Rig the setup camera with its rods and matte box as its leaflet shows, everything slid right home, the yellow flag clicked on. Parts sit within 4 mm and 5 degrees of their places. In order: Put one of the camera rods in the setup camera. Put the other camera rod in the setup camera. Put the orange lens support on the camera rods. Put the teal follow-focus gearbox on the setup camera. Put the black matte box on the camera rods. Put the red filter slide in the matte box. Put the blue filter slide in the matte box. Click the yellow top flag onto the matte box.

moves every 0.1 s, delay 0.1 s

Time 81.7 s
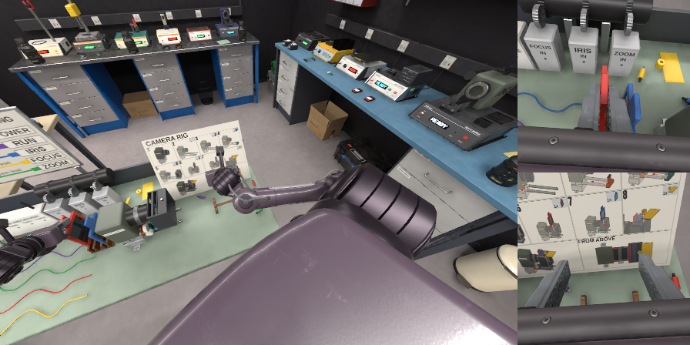C551 R462635362471564571593503536076e563605320 L333642311470557576593500536007e396590196

L502455497
L506449497e494489494
L512447499500500501500
L519447502
L526451504
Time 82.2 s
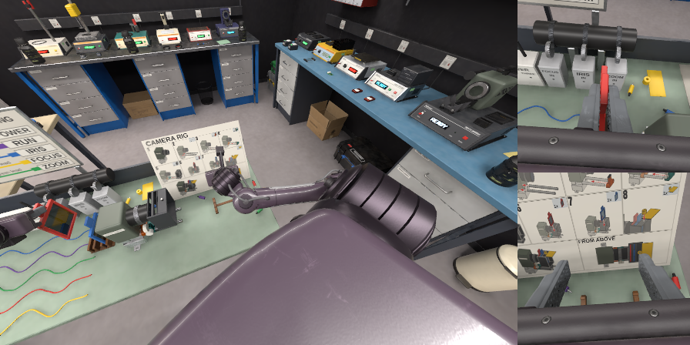C551 R462635362471564571593503536076e563605320 L336616310470557576593501536007e393584191

L535458506
L543467508
L548475511
L552484513500500501500
L554492513
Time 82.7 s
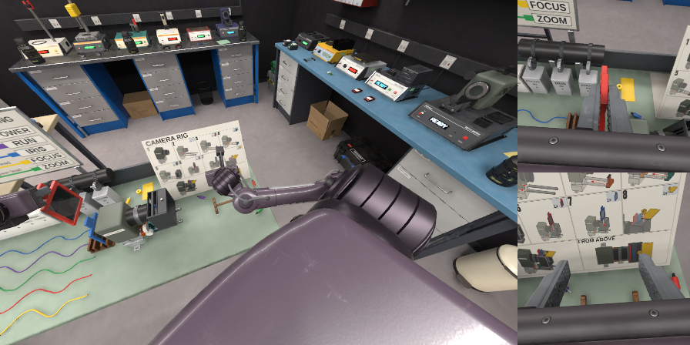C551 R462635362471564571593503536076e563605320 L357598315469557576593502536007e391580190

L554498513
L555502513
L554504513
L552507513
L547508512
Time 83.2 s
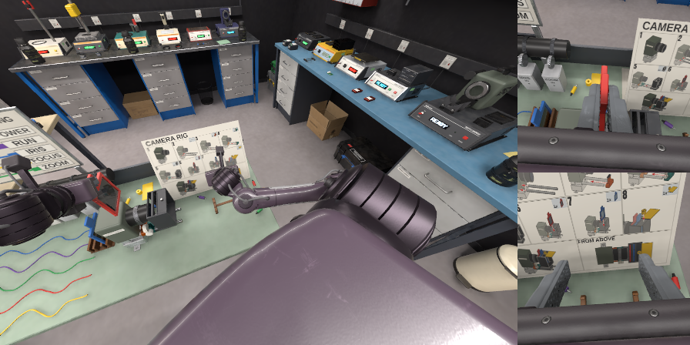C551 R462635362471564571593503536076e563605320 L386598323469557576593502537007e393584197

L539509509e509512517
L529509506e508511512
L519511503
L508513500
L502511498
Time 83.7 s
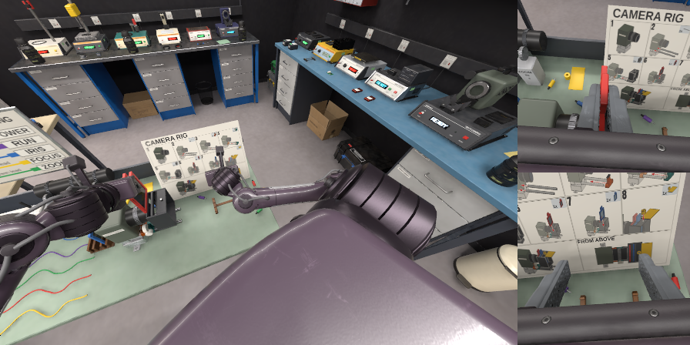C551 R462635362471564571593503536076e563605320 L402604327469557576593502536007e397590204

hold
hold
hold
L500499499500500501500
L500501499
L500503498500501501500
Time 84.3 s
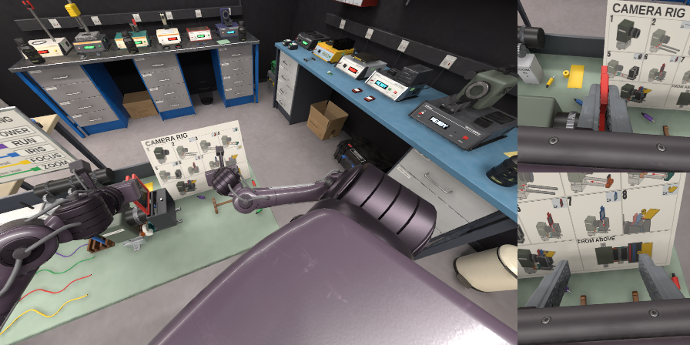C551 R462635362471564571593503536076e563605320 L403607327469557576593503536007e397590203

L500504498500501501500
L500505498500500501500
L500505498
L500504499
L501504499
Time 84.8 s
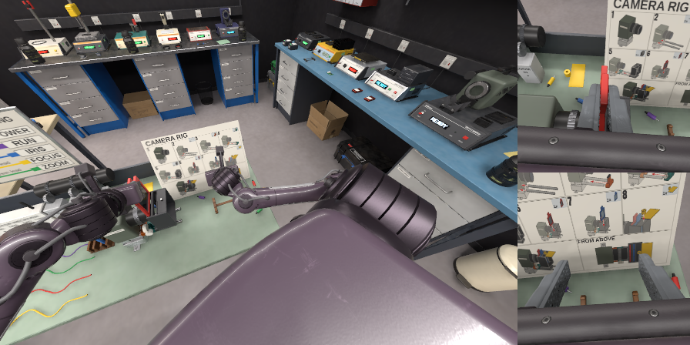C551 R462635362471564571593503536076e563605320 L402609327468557576593504536007e396590202

L501505498
L500505498
L500503498
L500501498
hold
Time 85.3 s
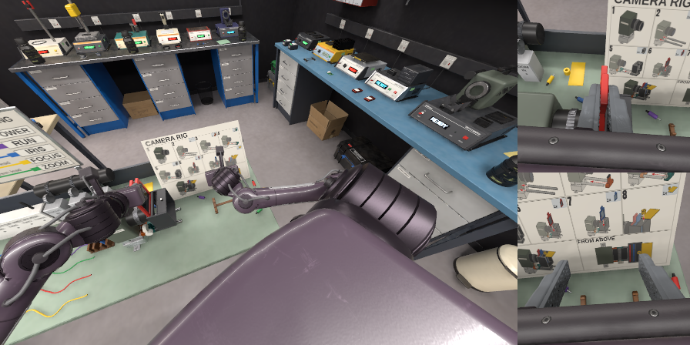C551 R462635362471564571593503536076e563605320 L402612327468557576593504536007e396590201

hold
L500508499
L500517499
L500523498
L499525498
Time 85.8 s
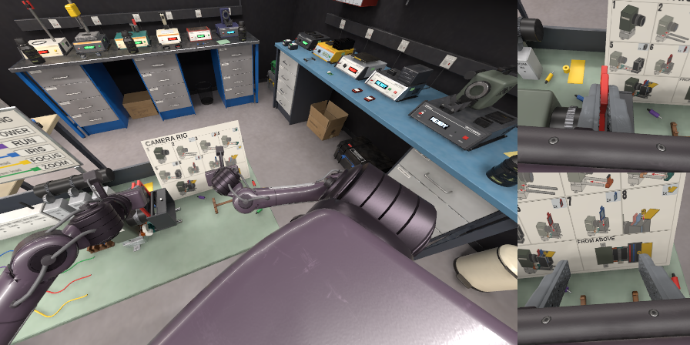C551 R462635362471564571593503536076e563605320 L402616327468557576593504536007e396591200

L499526498
L499526498
L500522498
L500518498
L500513498
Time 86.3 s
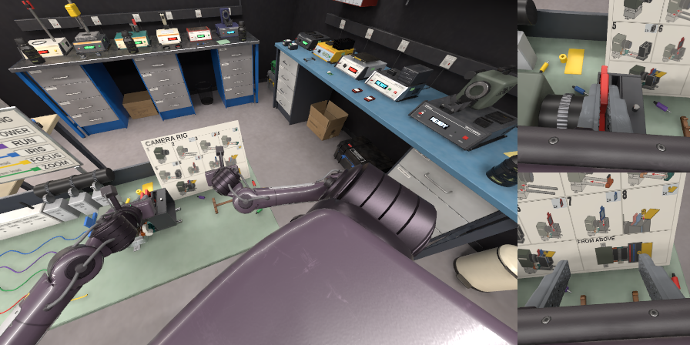C551 R462635362471564571593503536076e563605320 L401630327469557576593504536007e397592198

L500508498
L500504498500500500500
hold
hold
L500499499500500500521
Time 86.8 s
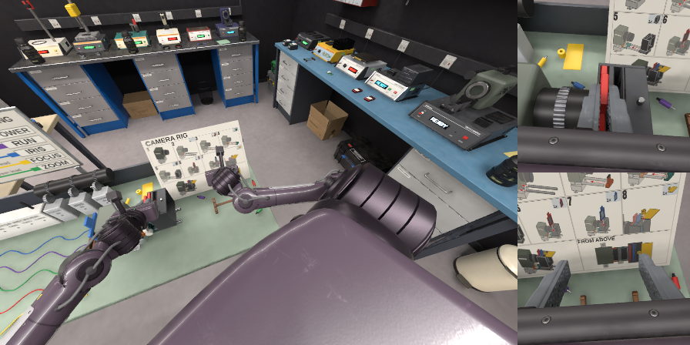C551 R462635362471564571593503536076e563605320 L401635327469557576593504536007e398593197

hold
hold
hold
hold
hold
hold
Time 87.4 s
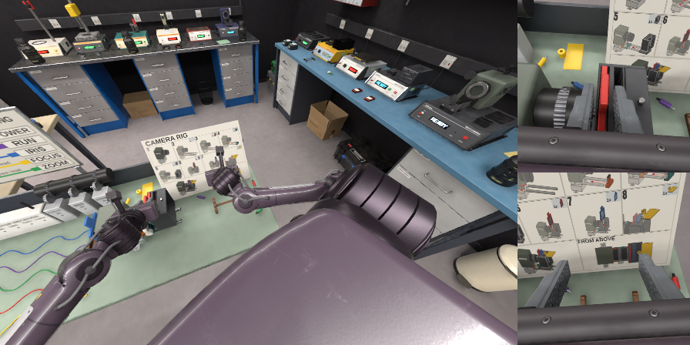C551 R462635362471564571593503536076e563605320 L401635327469557576593503536028e398593198

hold
L501498497
L503494492
L506490486
L507488483
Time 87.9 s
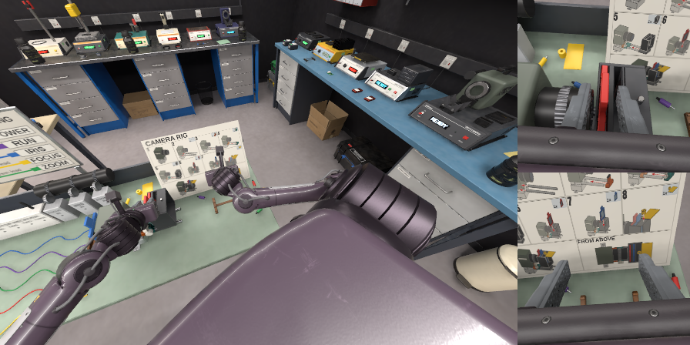C551 R462635362471564571593503536076e563605320 L402634325469557576593504536028e397592196

L505488483
L498489484
L489491485
L479492484
L470491481
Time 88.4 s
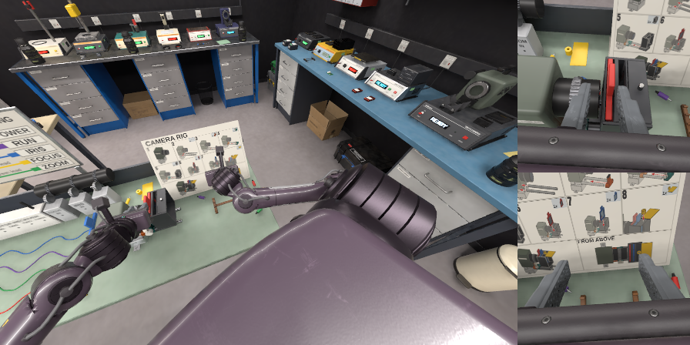C551 R462635362471564571593503536076e563605320 L401628317469557576593504536028e395589189

L463490479
L458491478
L455493478501499499500
L454496480
L453501483
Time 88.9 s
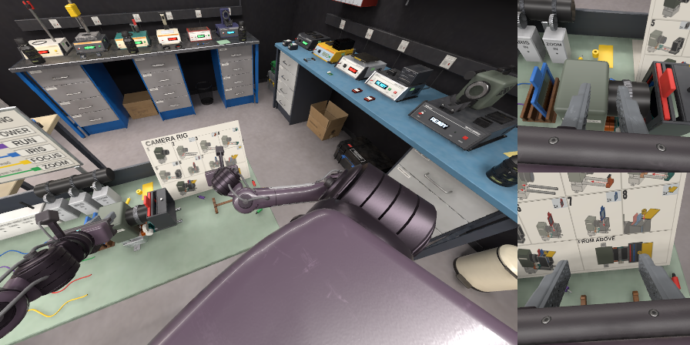C551 R462635362471564571593503536076e563605320 L381624306469557576593503536028e393581176

L454507485500500499500
L457516488
L462523492500500499500
L470527496
L478525500
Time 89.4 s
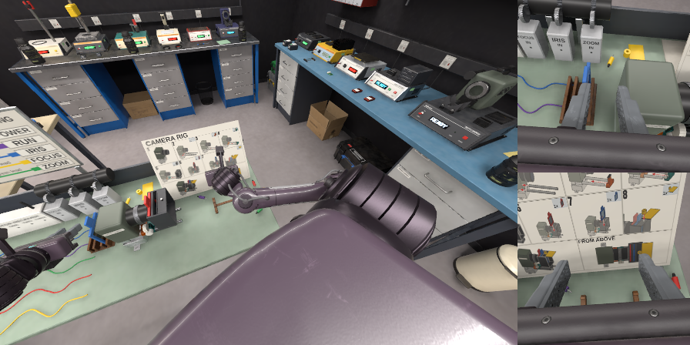C551 R462635362471564571593503536076e563605320 L356631299470557576593501536028e393579173

L486520504500500500500
L492514506
L497507504
R501499499
hold
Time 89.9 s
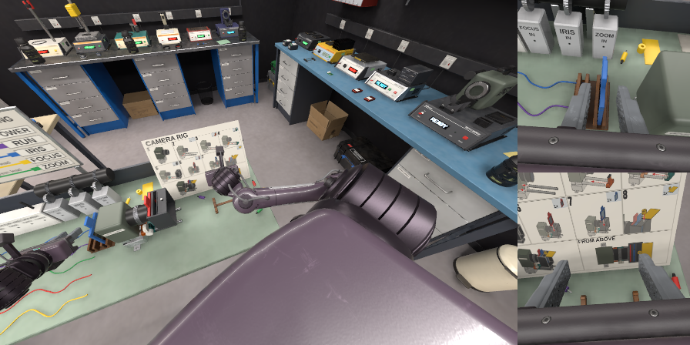C551 R462635362471564571593503536076e563605320 L348641301470557576593500536028e394583178

hold
L499504505
L496509512
L495511517501500500500
L494512519
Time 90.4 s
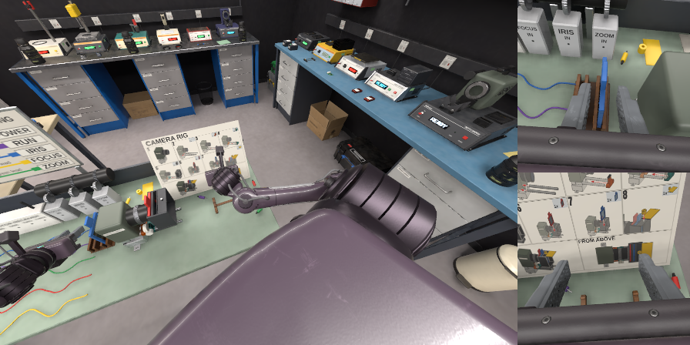C551 R462635362471564571593503536076e563605320 L347643304470557576593500536028e394584182

L495513517
L496511515500500500500
L496509513
L496507511
L498504505
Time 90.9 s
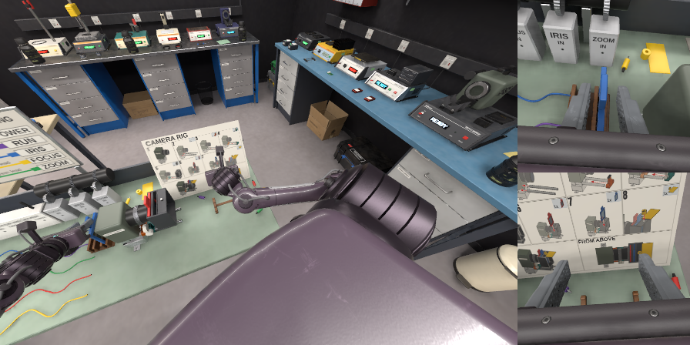C551 R462635362471564571593503536076e563605320 L344649313470557577593500536028e395588193

L500500501
L501499499
hold
L501499499500500500472
hold
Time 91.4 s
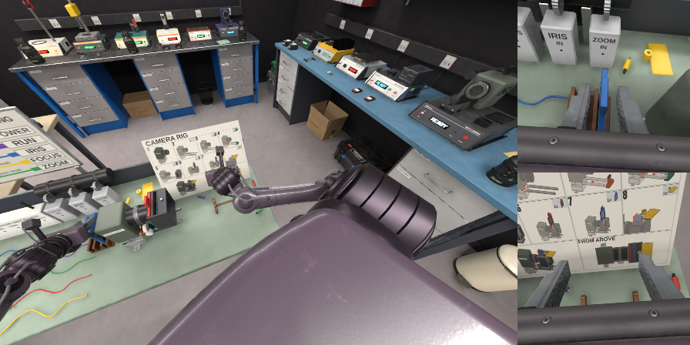C551 R462635362471564571593503536076e563605320 L343651315470557577593500536028e395588196

hold
hold
hold
hold
L501497499
L501490499
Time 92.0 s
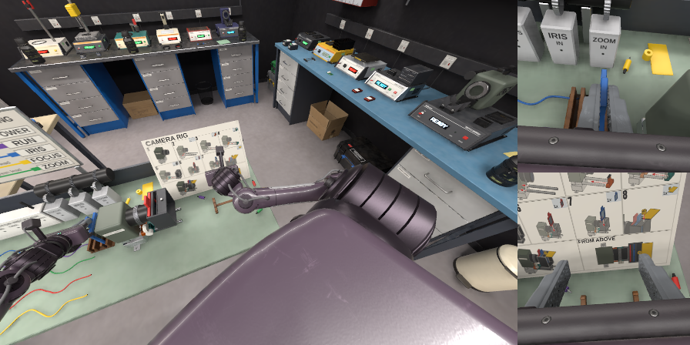C551 R462635362471564571593503536076e563605320 L343651315470557577593500536007e395588196

L501481499
L501477499
L501476499
L501473499
L501467499
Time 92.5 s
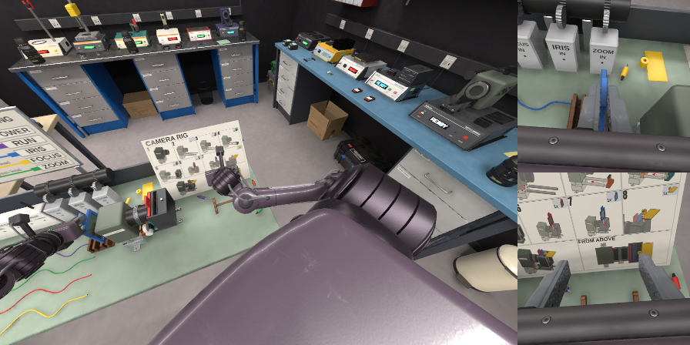C551 R462635362471564571593503536076e563605320 L343642315470557577593500536007e393585193

L502458498
L504451497
L508446498
L514446499
L521448502500500501500
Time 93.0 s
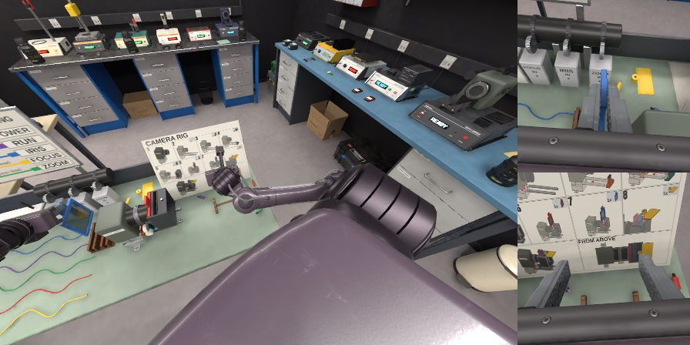C551 R462635362471564571593503536076e563605320 L345619314470557577593500536007e390577188

L528451504
L534456506
L540462508500500501500
L546469511
L550476512
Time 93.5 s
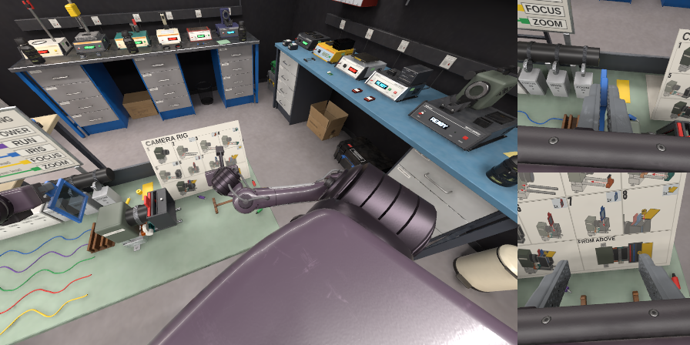C551 R462635362471564571593503536076e563605320 L360594317469557576593501536007e388571189

L553485512
L554491512
L554499512499500500500
L553506512
L548514511500500501500
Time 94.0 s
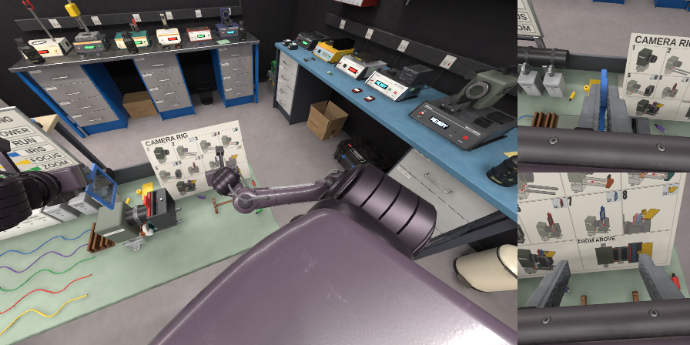C551 R462635362471564571593503536076e563605320 L388587323469557576593502537007e388571202

L540521509
L527525505
L515527501
L506523499
L501517498
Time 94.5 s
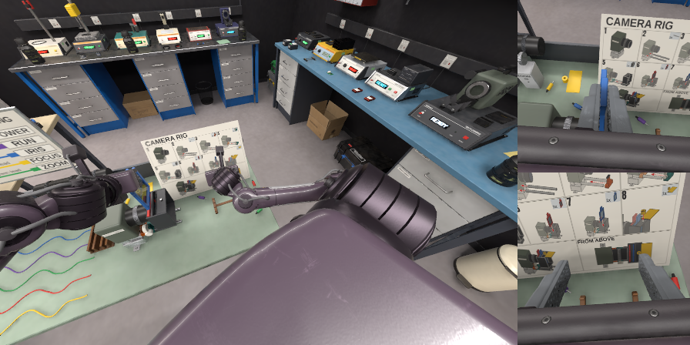C551 R462635362471564571593503536076e563605320 L406599328468557576593503537007e391576209

L500508498
hold
hold
hold
L500501498
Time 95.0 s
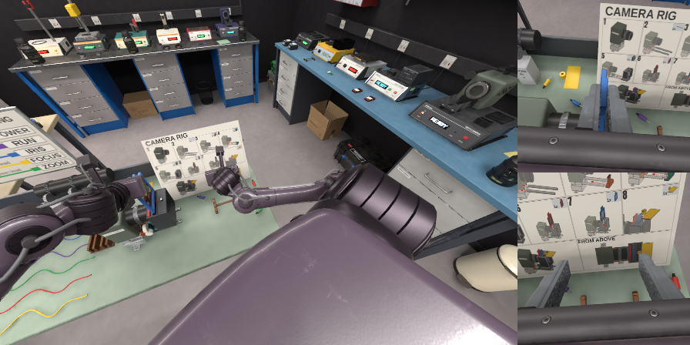C551 R462635362471564571593503536076e563605320 L407604328468557576593503537007e391578207

L500503498
L500505499
L500505499
L500505498
L500504498
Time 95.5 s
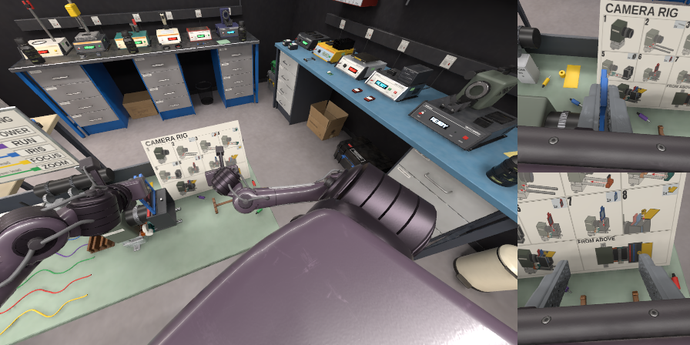C551 R462635362471564571593503536076e563605320 L407606328468557576593503537007e391578207

L501504498
L501504498
L500505499
L500504499
hold
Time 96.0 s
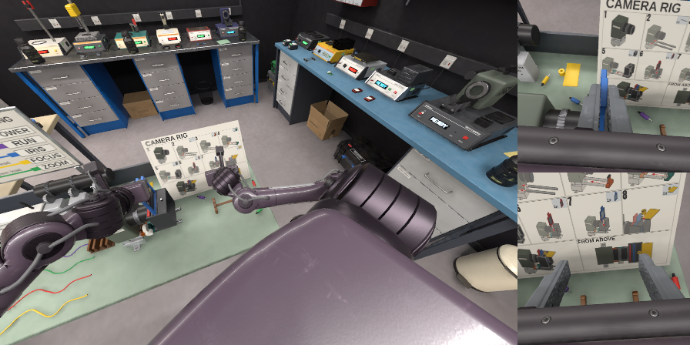C551 R462635362471564571593503536076e563605320 L407609328468557576593503537007e391579206

L501500498
L501499498
hold
L500501499
L500509499
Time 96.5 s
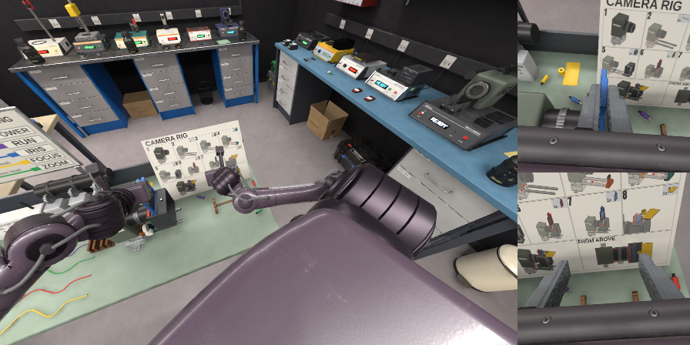C551 R462635362471564571593503536076e563605320 L407610328468557576593503537007e391579205

L500517498
L500522498500501501500
L500525498
L500526498
L500525498
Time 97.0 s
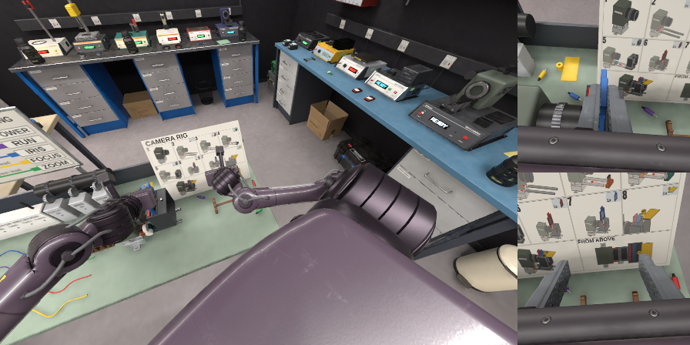C551 R462635362471564571593503536076e563605320 L406620328469557576593504536007e392580204

L500522498
L500518498
L501512498
L501507499
hold
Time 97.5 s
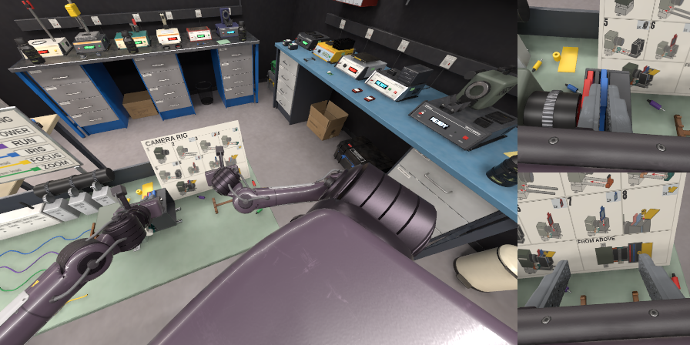C551 R462635362471564571593503536076e563605320 L406631328469557576593504536007e392582203

L500500499
hold
hold
L501499498501500500510
L501499498501500500505
hold
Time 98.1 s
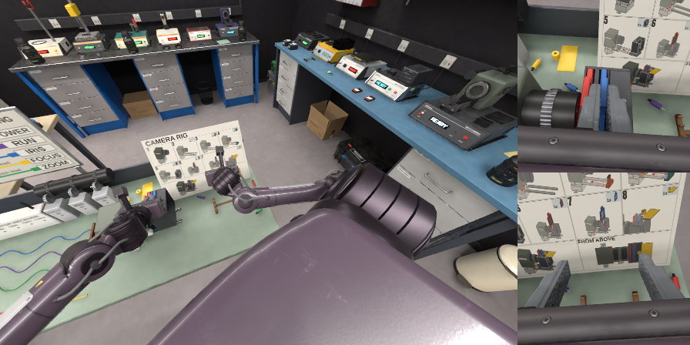C551 R462635362471564571593503536076e563605320 L406632328469557576593503536007e392583203

hold
hold
L500499499
L500498497
L503493491
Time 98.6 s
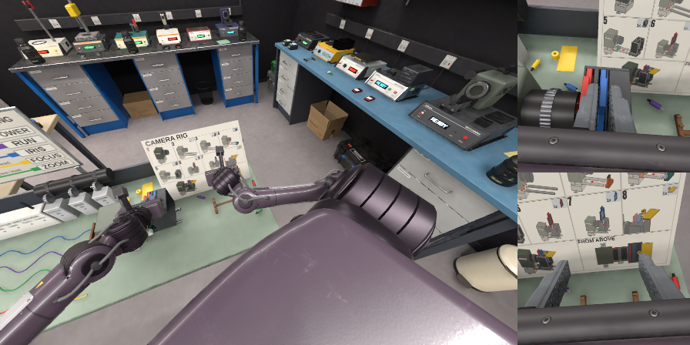C551 R462635362471564571593503536076e563605320 L406632328469556576593503536012e392583203

L506488484
L507487482
L504489482499501500500
L497492482497502499500
L489495481494504498500
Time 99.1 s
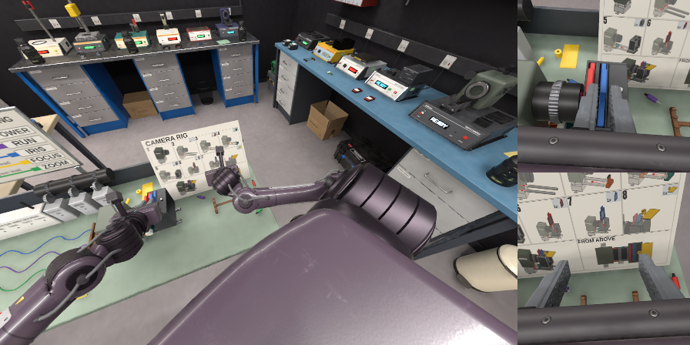C551 R462635362471564571593503536076e563605320 L408627321469557576594504535012e391581197

L480497477491507497500
L473499472489509496500
L468500468487510496500
L465499466486510497500
L465498466486511497500
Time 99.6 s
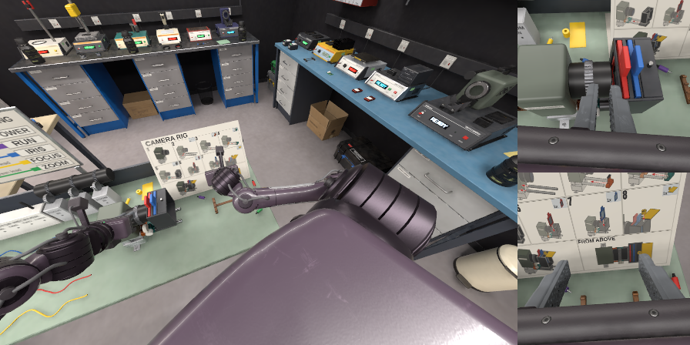C551 R462635362471564571593503536076e563605320 L397626308482571568598503522012e388573186

L466498468486512497500
L469498471487511498500
L473497475489509499500
L479498481491507500500
L486499486493505500500
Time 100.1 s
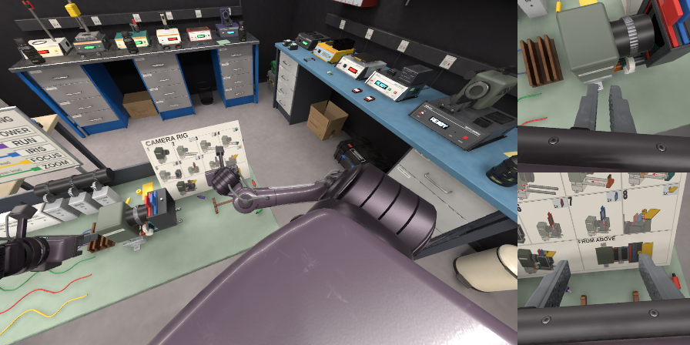C551 R462635362471564571593503536076e563605320 L379626292498586551600502501012e387565182

L494499493
hold
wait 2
L501500499
hold
L501501499
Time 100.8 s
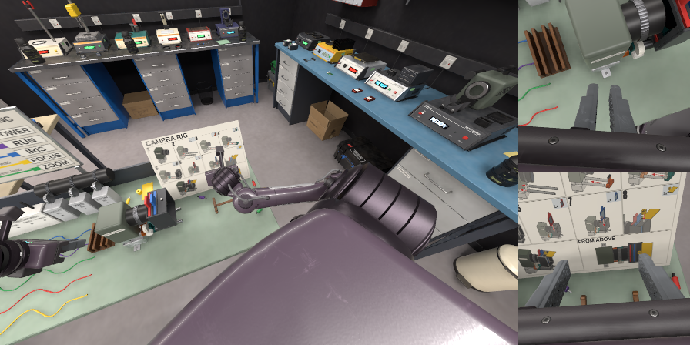C551 R462635362471564571593503536076e563605320 L375625288500589546600502497012e386563183

hold
hold
hold
B501502497
B503505488
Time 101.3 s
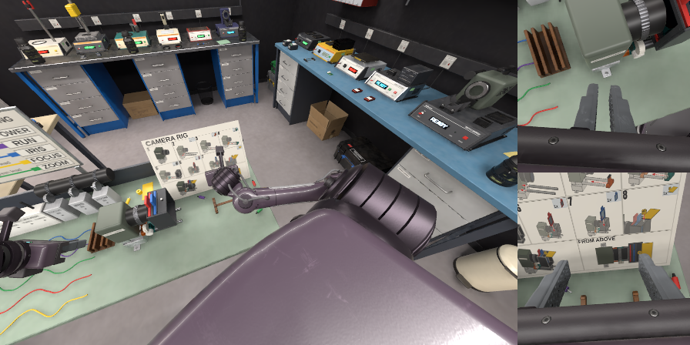C551 R462635362471564571593503536076e563605320 L375626288500589546600502497012e386563183

B506511476
B509516465
B512521454
B515525445
B517529437
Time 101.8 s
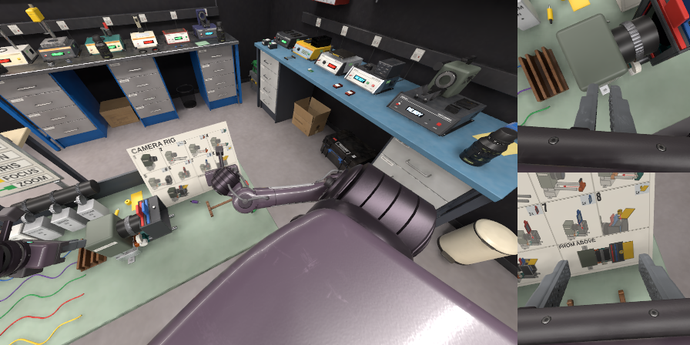C551 R461635363471564571593503536076e562605322 L374626288500589546600502497012e388563181

B519531431
B520532427
B521533425
B521534423
B520533424
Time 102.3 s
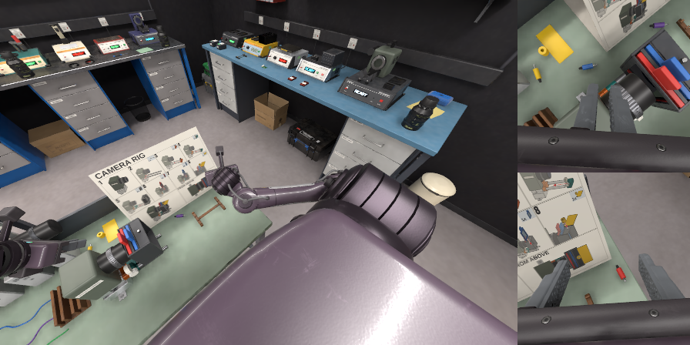C551 R461635363471564571593503536076e562605322 L375626288500589546600502497012e390563180

B519532428
B518530433
B517527439
B514523448
B511519458
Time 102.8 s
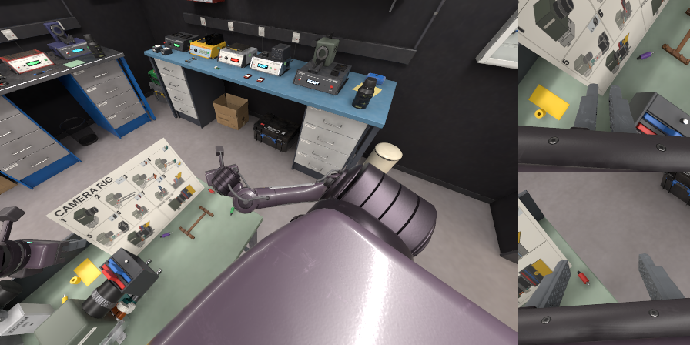C551 R462635362471564571593503536076e563605322 L375626288500589546600501497012e389563181

B508514469
L503498499500500501500 B505509479
hold
hold
hold
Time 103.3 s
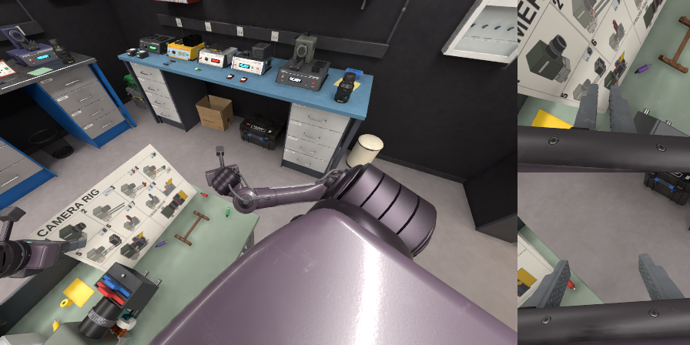C551 R462635362471564571593503536076e564604320 L375626288500589546600502497012e387563183

hold
hold
hold
hold
hold
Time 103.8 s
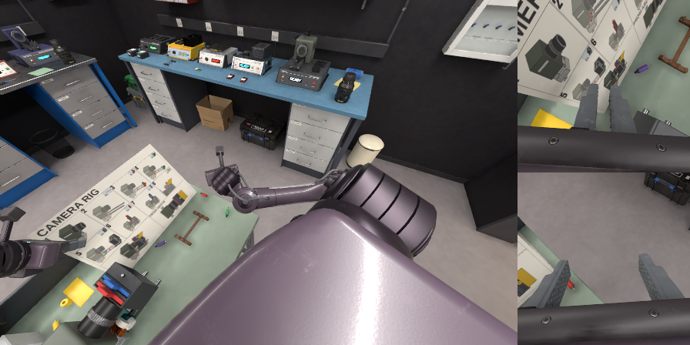C551 R462635362471564571593503536076e563605320 L375626288500589546600502497012e387563183

hold
R501501499 L501501499
R501507499e498510498 L501507499e500508503
R501516499e498519498 L501516499e500517503
R500522499e498524498 L501522500e500522503
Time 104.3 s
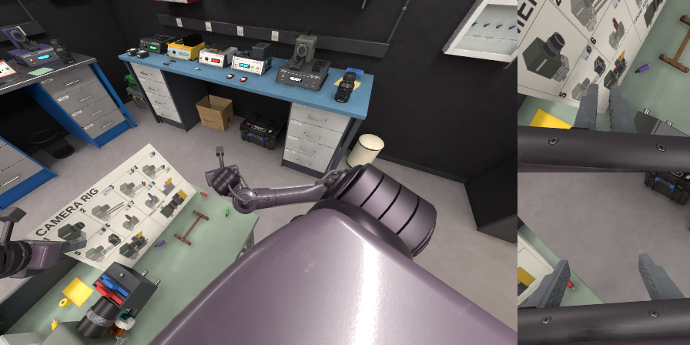C551 R462635362471564571593503536076e563604320 L375626288500589546600502497012e386562183

R500524499e498524497 L501524500e500523503
R501522499e499522498 L501522500e500522502
R501519499e499522499 L501519499e500520502
R501514499e498521501 L501514499e499519502
R501507499e498515501 L501507499e499513503
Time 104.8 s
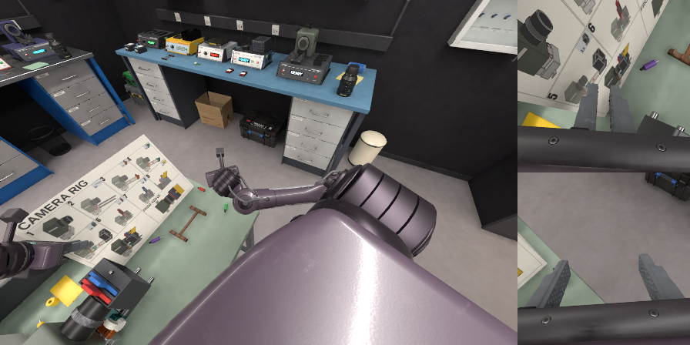C551 R462636362471564571593503536076e563604319 L375627288500589546600502497012e387563183

hold
hold
hold
hold
L498500490498502500528
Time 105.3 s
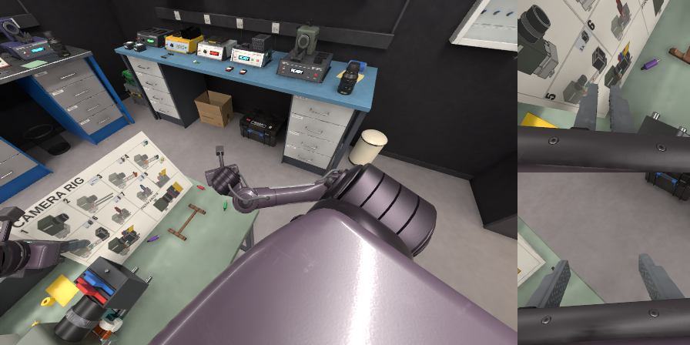C551 R462635362471564571593503536076e563605320 L375626288500589546600502497012e386563183

L494500479495505500500
L488501469492507500500
L484503462490508501500
L478505458488509501500e499488498
L472509458487510502500e498482502
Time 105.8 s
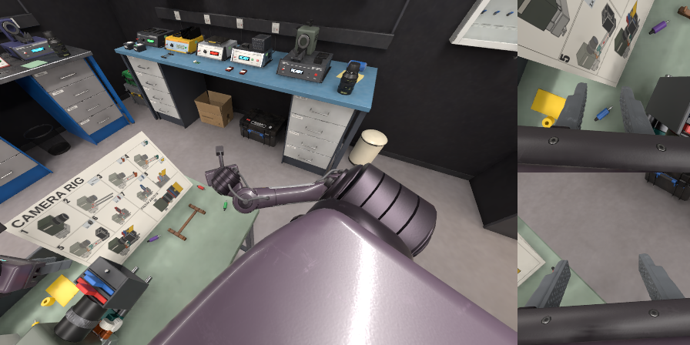C551 R462635362471564571593503536076e563605320 L368627273503594534599502485040e387561180

L467515463488510502500e497480509
L464520469488510502500e496480520
L462524478487510503500e496483535
L462527486487510504500e496488546
Re498501498 L468526493489509505500e499496546
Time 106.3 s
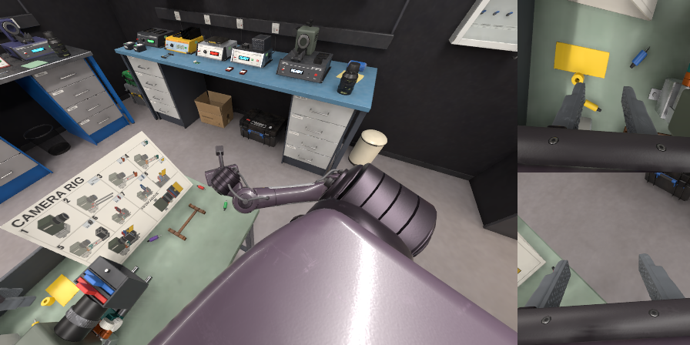C551 R462634363471564571593503536076e563604321 L349637257504599510594499466040e385550187

L476523498492507505500e501504541
L487521499495504503500
L495517499497502501500
L499509500499501501500
hold
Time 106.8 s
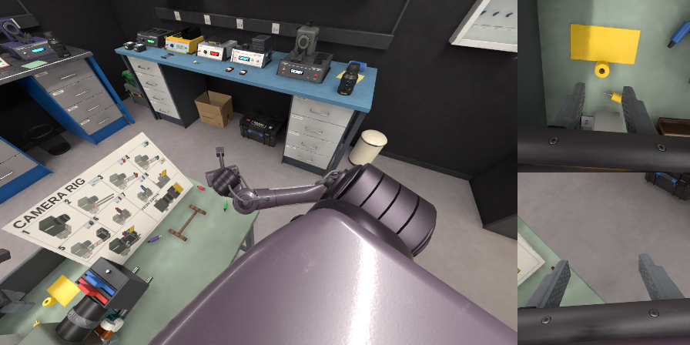C551 R462636362471564571593503536076e563605319 L339650255500600498590499457040e385553204

L502500500
hold
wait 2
L502499499
L502498499
L502498500
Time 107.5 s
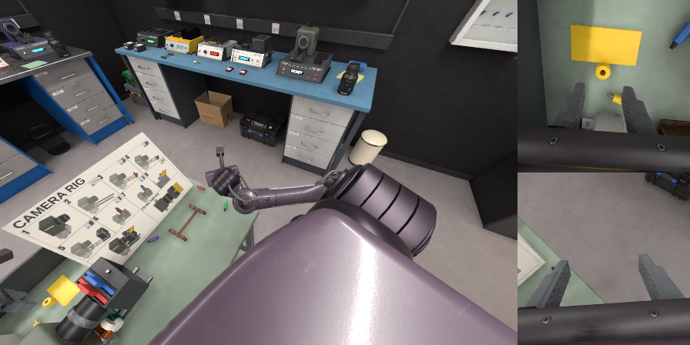C551 R462636362471564571593503536076e563605319 L339650256499600499590500457040e385553204

hold
hold
hold
L501507499
L501515498
L501521498
